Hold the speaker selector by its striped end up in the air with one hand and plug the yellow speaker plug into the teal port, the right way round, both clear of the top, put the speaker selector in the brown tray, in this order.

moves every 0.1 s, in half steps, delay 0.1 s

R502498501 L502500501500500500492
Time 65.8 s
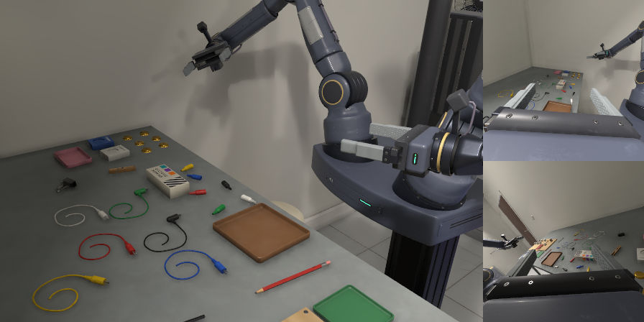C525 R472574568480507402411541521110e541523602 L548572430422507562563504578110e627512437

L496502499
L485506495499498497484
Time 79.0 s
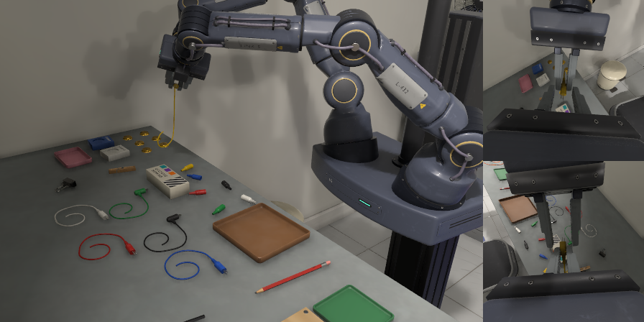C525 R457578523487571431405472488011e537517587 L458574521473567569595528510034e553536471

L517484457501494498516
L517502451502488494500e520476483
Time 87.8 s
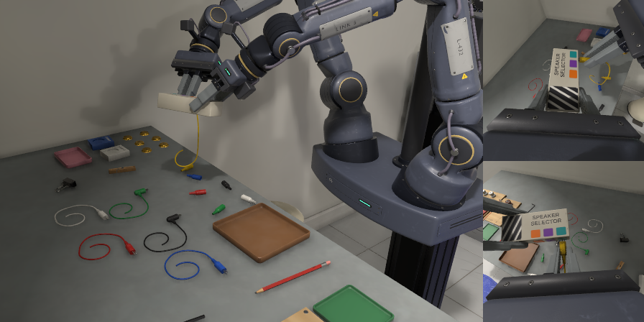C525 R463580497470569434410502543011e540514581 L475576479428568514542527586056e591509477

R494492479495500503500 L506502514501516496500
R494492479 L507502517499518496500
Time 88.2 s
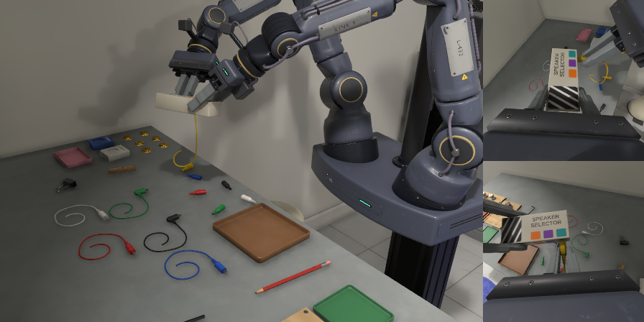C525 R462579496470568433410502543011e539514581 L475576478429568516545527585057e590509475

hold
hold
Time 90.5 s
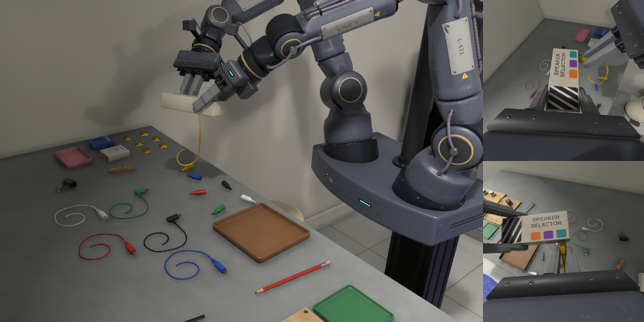C525 R465580500470569434410502543011e542513582 L477577482428568515543526587056e592509478

hold
R504498501502500501522
hold
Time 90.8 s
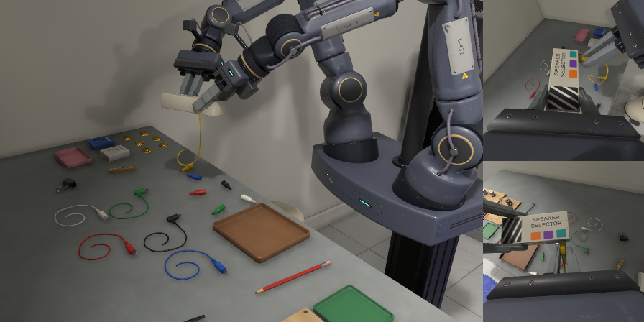C525 R465580500470569434410502543011e542513582 L477577482429568515543526587056e592509478

hold
hold
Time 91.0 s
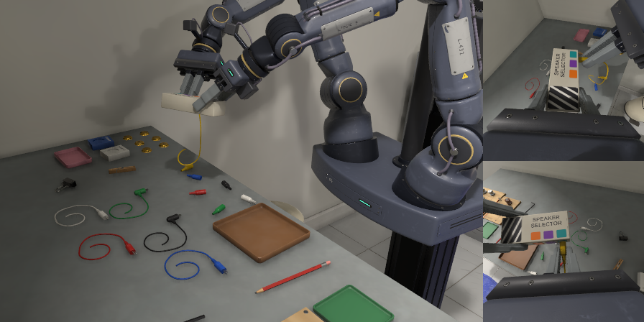C525 R465580500470569434410502543021e542513582 L477577481428568515543526587056e592509478

hold
hold
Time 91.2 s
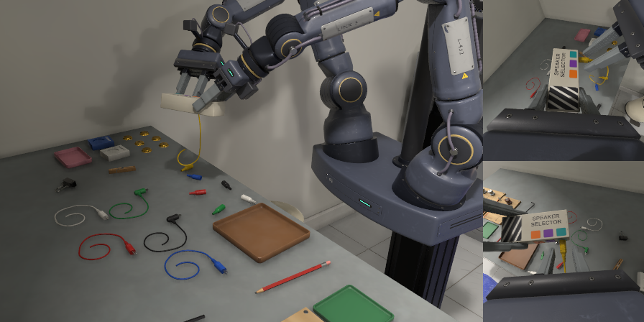C525 R465580500470569434410502543033e542513582 L477577481428568515542526587056e592509478

hold
R505492506
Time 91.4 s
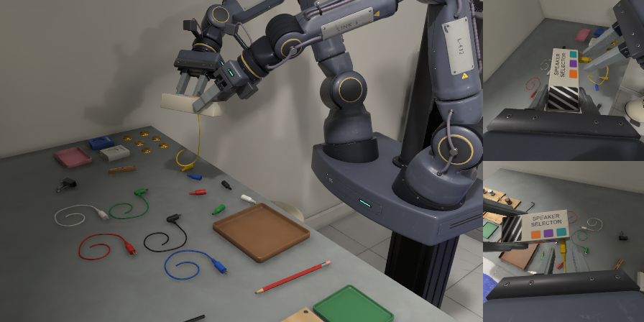C525 R465580500470569434410502543033e542513582 L477577481428568515542526587056e592509478

R509486513 L504498499
R513474525 L505498497
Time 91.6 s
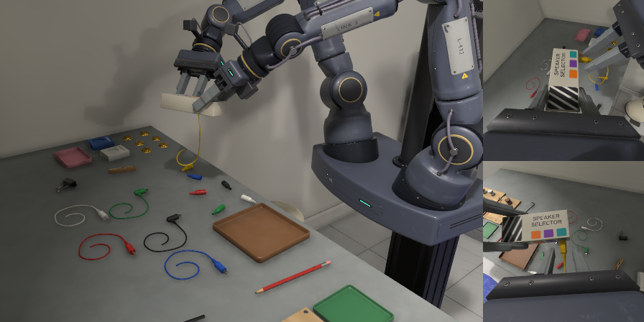C525 R465580500470569434410502543033e543513582 L477577481428568515542526587056e592509478

R518464535 L508498494500504500500
R520456552500502500500 L515502484503510497500
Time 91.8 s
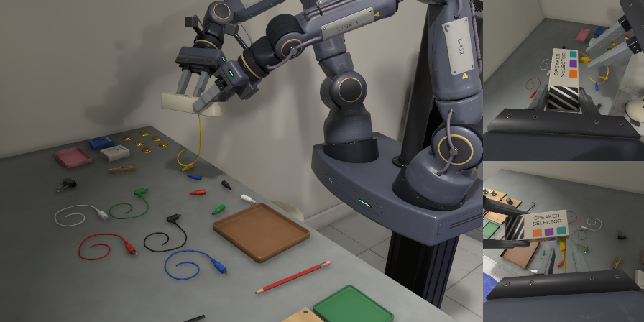C525 R467577504470569434410502543033e548512584 L477577481428568515543526587056e593509477

R522458563500506500500 L525504472504518495500
R521464569500510500500 L535506461506526495500
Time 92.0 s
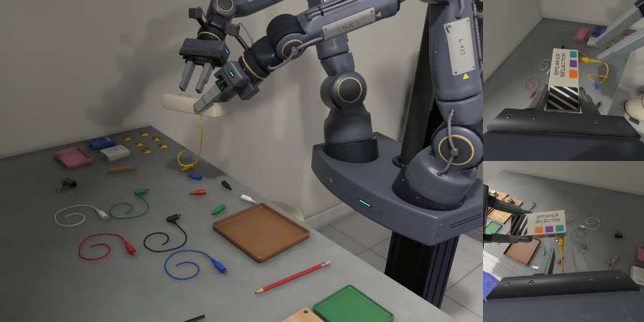C525 R469572510469569435410502544033e555510585 L479578479430569519547524585056e593508472

R517474566500512500500 L542508452506530494500
R511484552500510500500 L546508447506534494500
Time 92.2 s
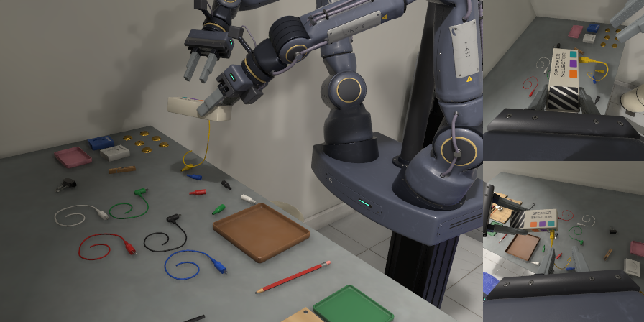C525 R471569517467569436412502548033e561509586 L482579475434570527556522580056e594508464

R508492536500508500500 L548508448509536492500
R505496516 L548508448509534492500
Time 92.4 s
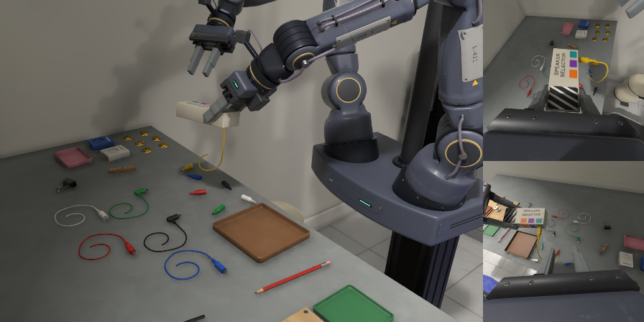C525 R472567521465569437414502550033e564509586 L486579470439571534564519575056e594509460

L548508448507534492500
L548508448507536492500
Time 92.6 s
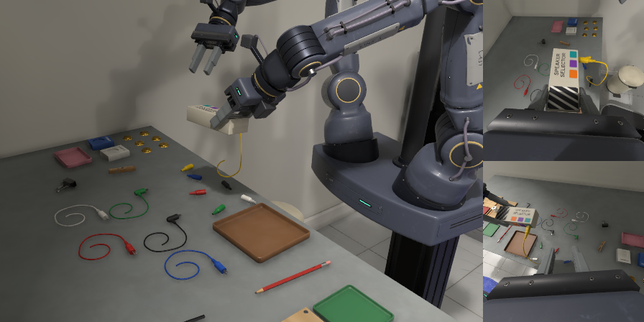C525 R472567523464569437414502552033e565509586 L491581464448572546575514564056e594510452

L548510446507536492500
L549510444507534492500
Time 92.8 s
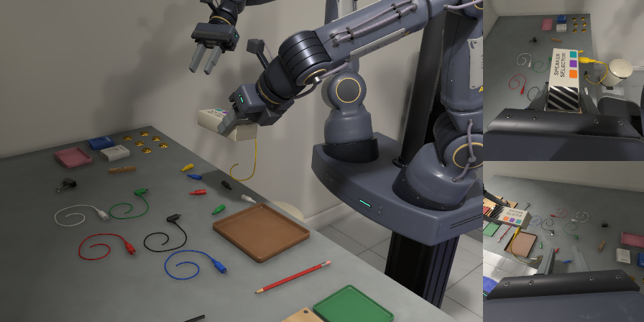C525 R472567523464569437414502552033e565509586 L495581459454572552581511557056e593511450

L548512448507534492500
L543520455506530494500
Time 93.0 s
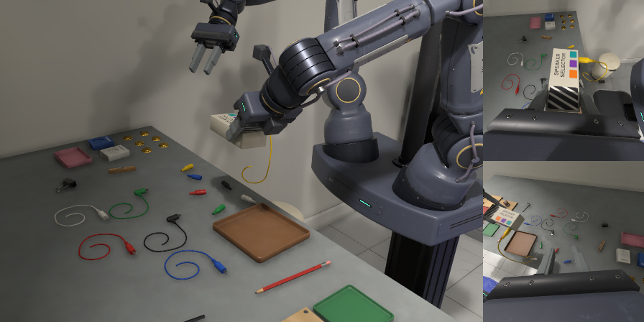C525 R472567523464569437414502552033e565509586 L500583453463572559588508546056e590513446

L537534461506526494500
L528556471504518495500e460526479
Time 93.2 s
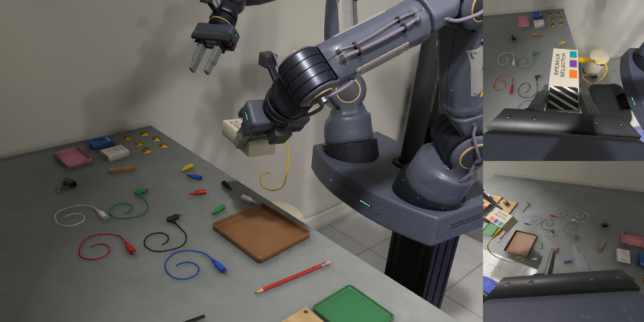C525 R472567523464569437414502552033e565509586 L505585447474571565594504534056e586517441

L518574483503512497500
R502500501 L509588492
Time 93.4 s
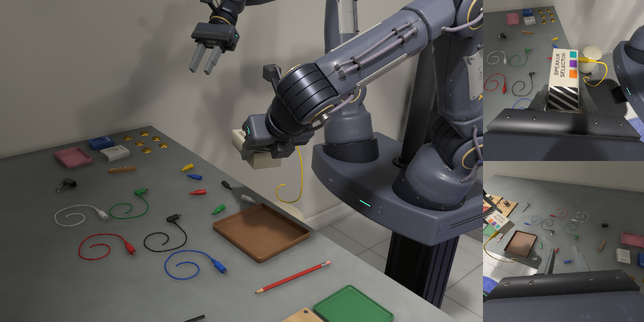C525 R472567523464569437414502552033e565509586 L507590445478571567596502529056e583518440

L505596497
L504596501
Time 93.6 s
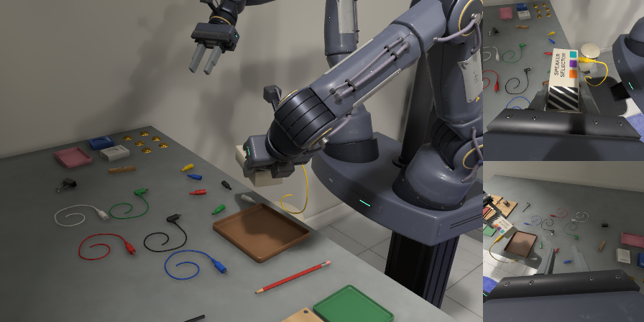C525 R472567523464569437414502552033e565509586 L508602444480571568596501527056e578523438

L504590501
L504578499
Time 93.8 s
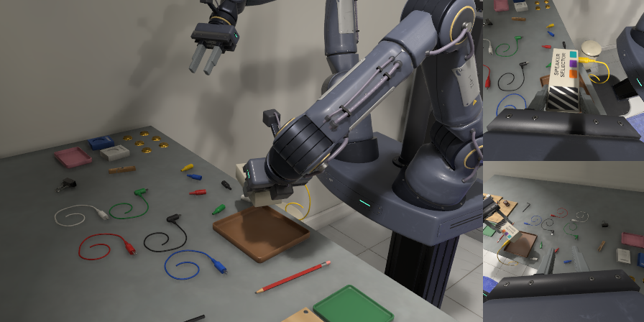C525 R472567523464569437414502552033e565509586 L508612444480571568596501527056e574526436

L506566500
L504546501
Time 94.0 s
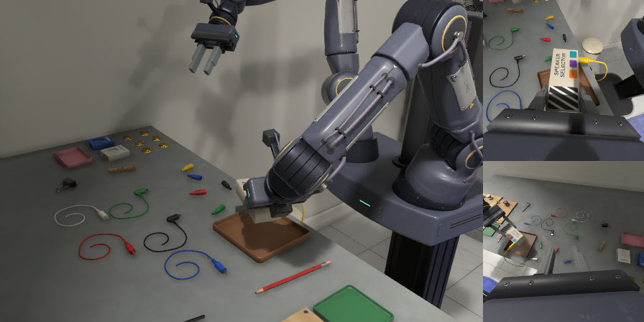C525 R472567523464569437414502552033e565509586 L508620444480571568596501527056e572529434

L504528501
L502512501
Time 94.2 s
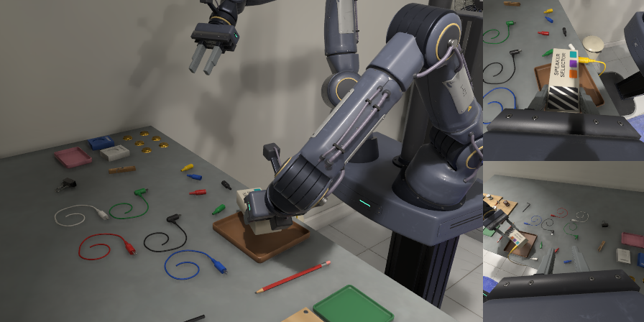C525 R472567523464569437414502552033e565509586 L508625444480571568596501527056e570530433

hold
hold
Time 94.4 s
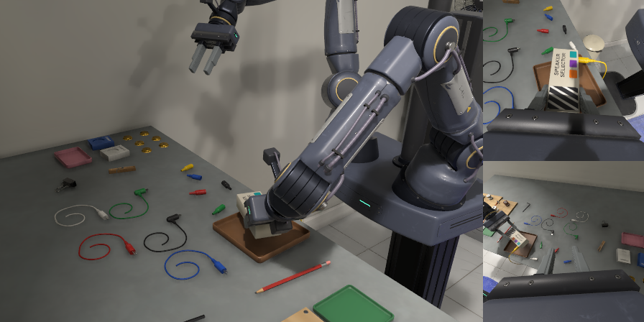C525 R472567523464569437414502552033e565509586 L509626444480571568596501527056e570531433

hold
hold
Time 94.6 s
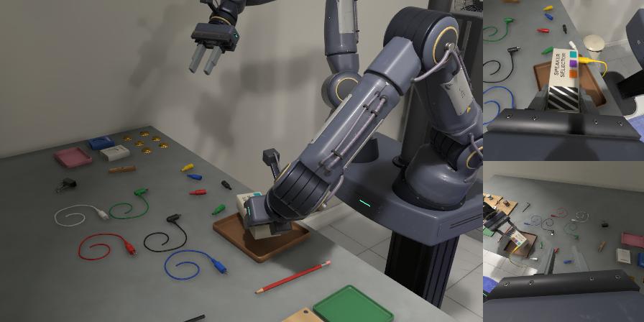C525 R472567523464569437414502552033e565509586 L509626444480571568596501527056e570531433

hold
hold
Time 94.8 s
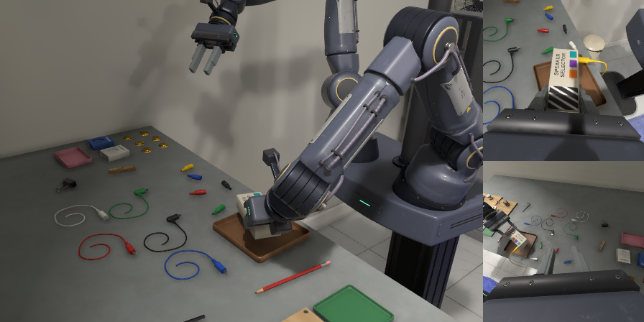C525 R472567523464569437414502552033e565509586 L509626444480571568596501527056e570531433

hold
hold
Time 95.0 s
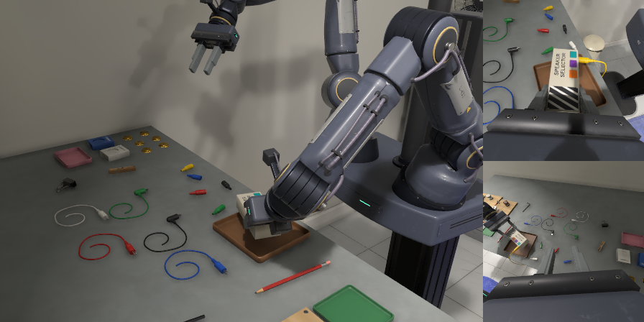C525 R472567523464569437414502552033e565509586 L509626444480571568596501527056e570531433

hold
hold
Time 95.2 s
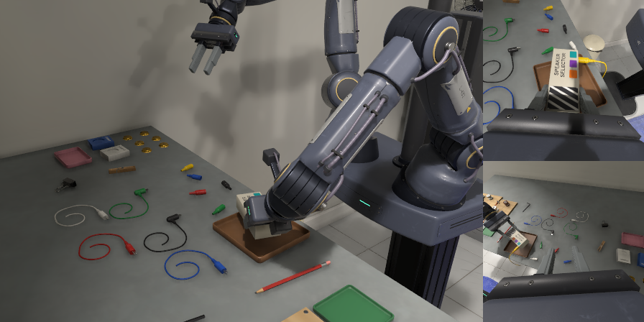C525 R472567523464569437414502552033e565509586 L509626444480571568596501527056e570531433

hold
hold
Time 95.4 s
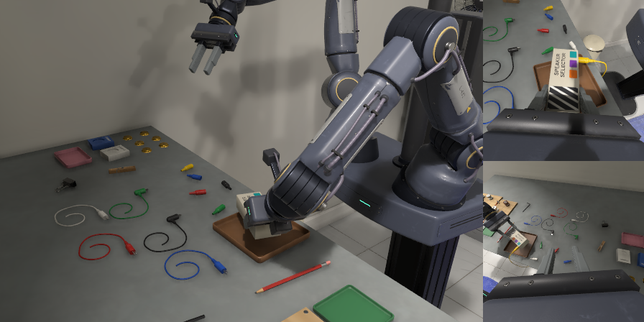C525 R472567523464569437414502552033e565509586 L509626444480571568596501527056e570531433

hold
hold
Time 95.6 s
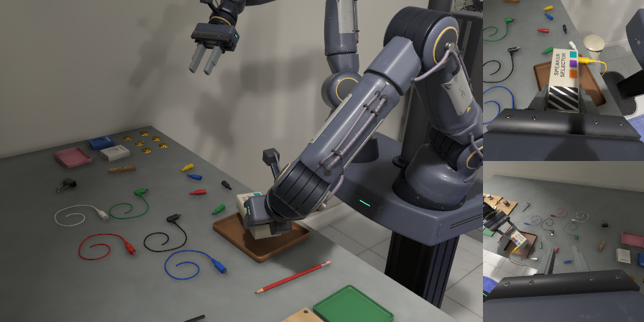C525 R472567523464569437414502552033e565509586 L509626444480571568596501527056e570531433

hold
hold
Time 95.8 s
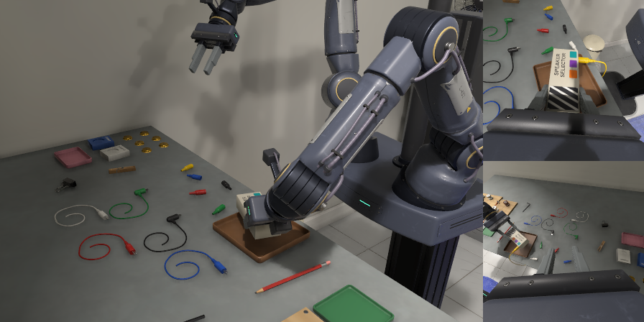C525 R472567523464569437414502552033e565509586 L509626444480571568596501527056e570531433

hold
hold
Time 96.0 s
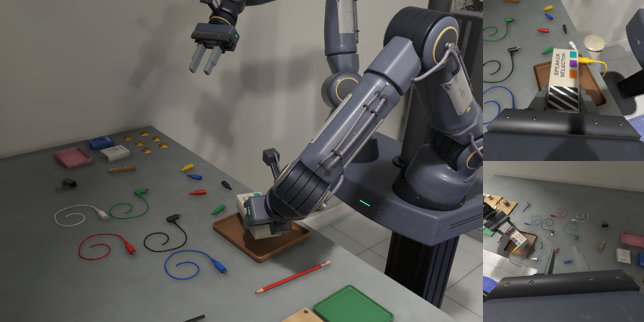C525 R472567523464569437414502552033e565509586 L509626444480571568596501527056e570531433

hold
hold
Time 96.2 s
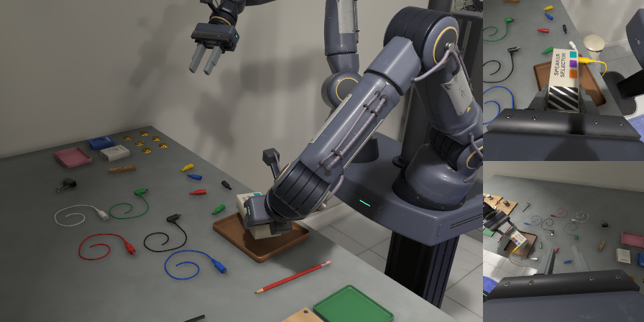C525 R472567523464569437414502552033e565509586 L509626444480571568596501527056e570531433

hold
hold
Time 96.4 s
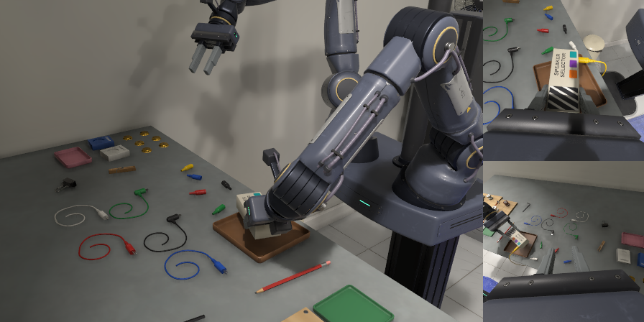C525 R472567523464569437414502552033e565509586 L509626444480571568596501527056e570531433

hold
hold
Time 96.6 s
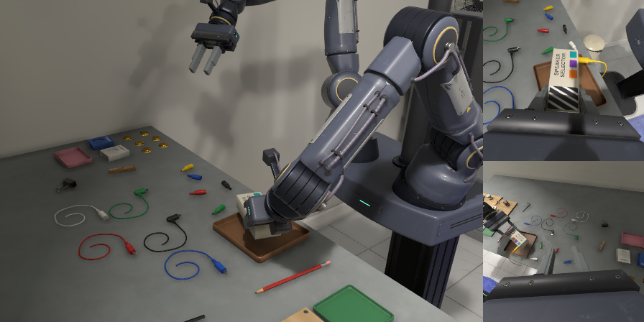C525 R472567523464569437414502552033e565509586 L509626444480571568596501527056e570531433

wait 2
L502502501
L501508503
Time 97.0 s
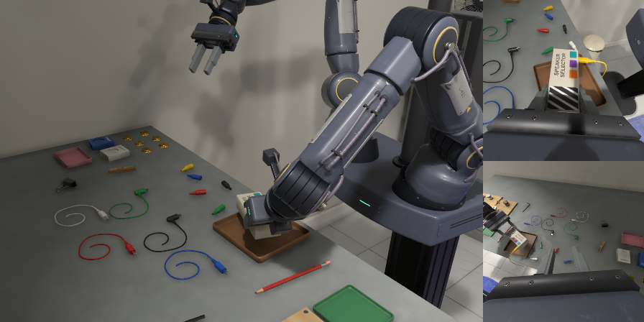C525 R472567523464569437414502552033e565509586 L509626444480571568596501527056e570531433

L501516503
L503520503
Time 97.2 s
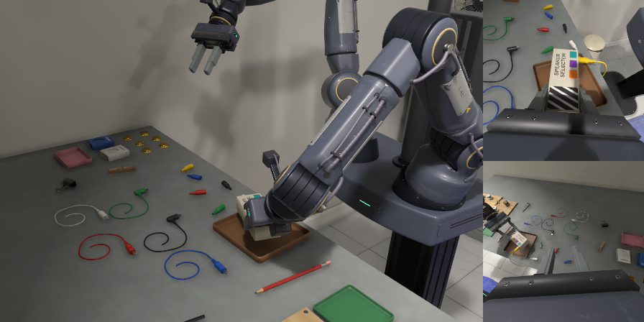C525 R472567523464569437414502552033e565509586 L508628444480571568596501527056e569532433

L504524501
L504524501
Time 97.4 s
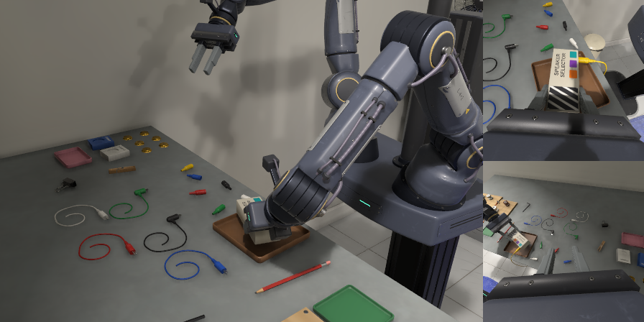C525 R472567523464569437414502552033e565509586 L509630444480571568596501527056e568533432

L502522501
L502514501
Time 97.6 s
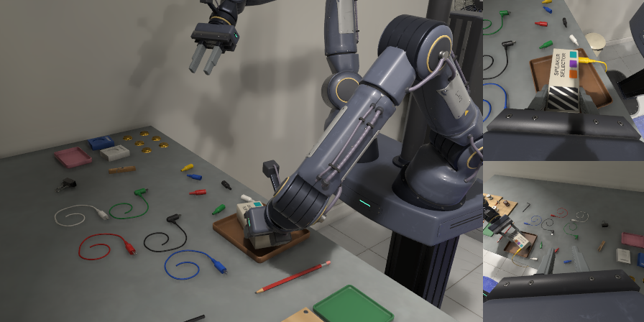C525 R472567523464569437414502552033e565509586 L509633444480571568596501527056e567534432

L502508501
L502504501
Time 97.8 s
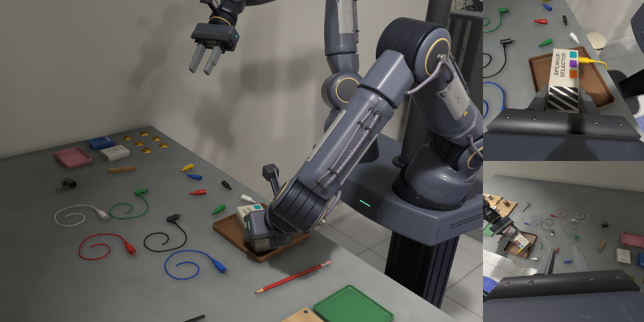C525 R472567523464569437414502552033e565509586 L509634444480571568596501527056e567535431

L502502501
hold
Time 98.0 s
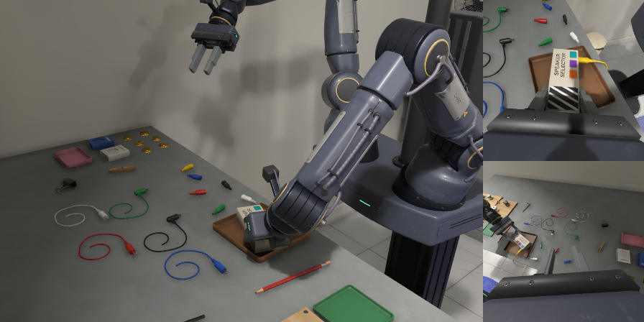C525 R472567523464569437414502552033e565509586 L509634444480570568596501527056e567535431

hold
hold
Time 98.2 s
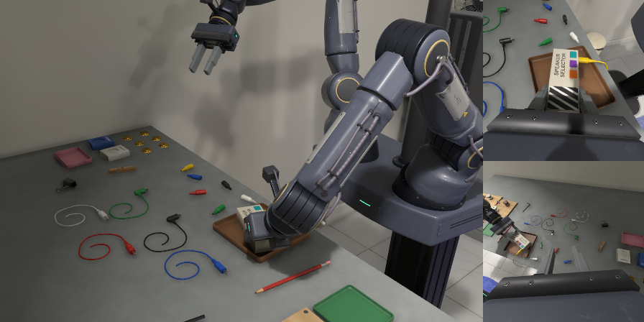C525 R472567523464569437414502552033e565509586 L509634444480570568596501527056e567535431

hold
L502500501498500499510
hold
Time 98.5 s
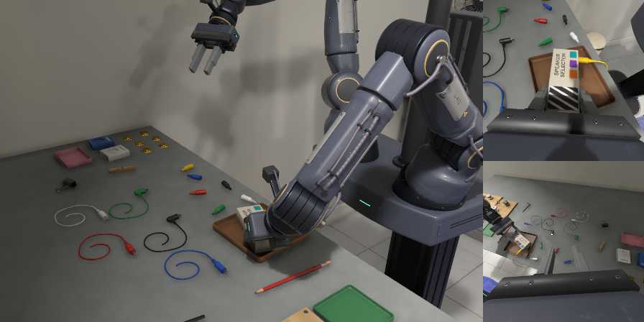C525 R472567523464569437414502552033e565509586 L509634444480570568596501527056e566535431

hold
hold
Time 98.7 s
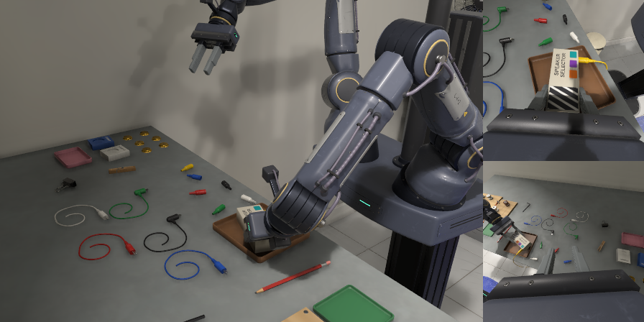C525 R472567523464569437414502552033e565509586 L509634444480571568596501527056e566535431

hold
hold
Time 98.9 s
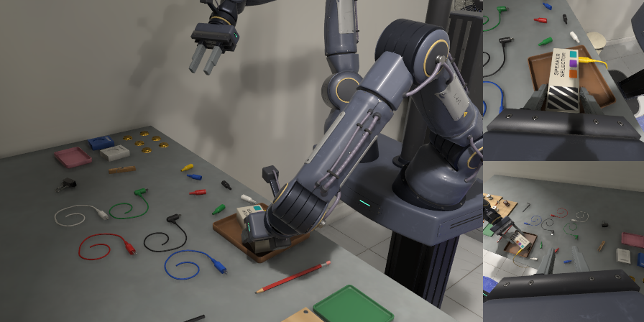C525 R472567523464569437414502552033e565509586 L509635444480571568596501527066e566535431

hold
L503494499
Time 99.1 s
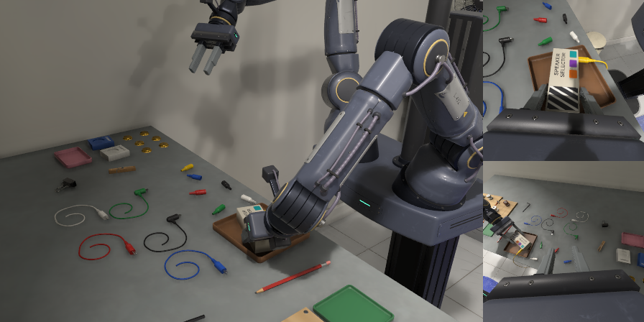C525 R472567523464569437414502552033e565509586 L509635444480571568596501527066e566535431

L504486495
L505472489
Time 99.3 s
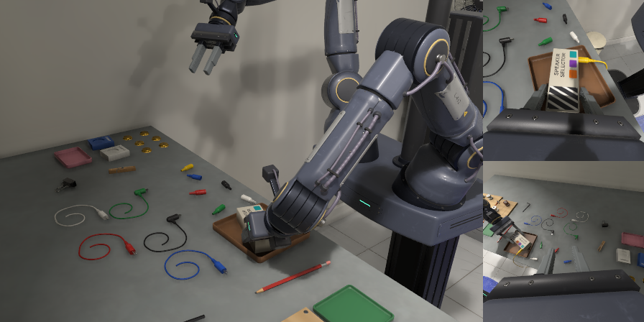C525 R472567523464569437414502552033e565509586 L509633444480571568596501527066e567534431

L505458485
L507440477e520476508
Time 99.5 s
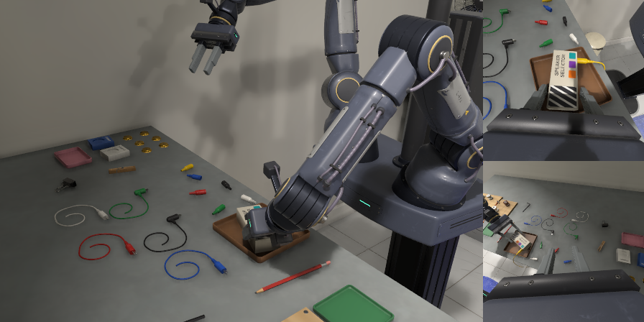C525 R472567523464569437414502552033e565509586 L509631443480571568596501527066e568534432

L511428472e525472508
L513418466e532472506
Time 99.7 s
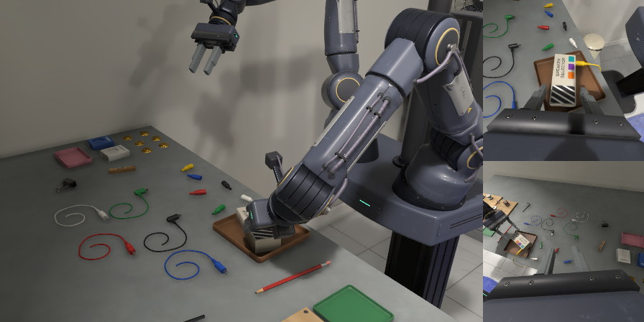C525 R472567523464569437414502552033e565509586 L510622439480571567596501527066e572529433

L513412464e534474504
L514412462e532478504
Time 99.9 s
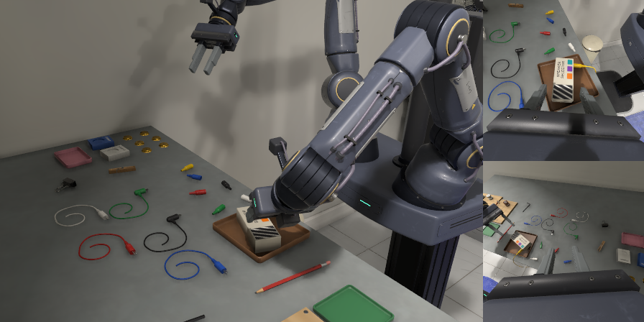C525 R472567523464569437414502552033e565509586 L511613435480571567596501527066e576526433

L513418466e527482500
L510438474e517488499
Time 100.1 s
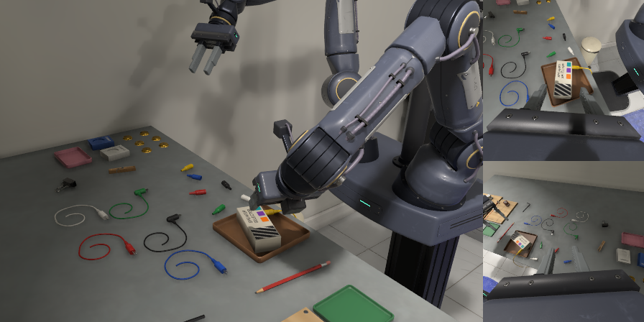C525 R472567523464569437414502552033e565509586 L512604432480571567596501527066e579524433

L508458481
L505478491
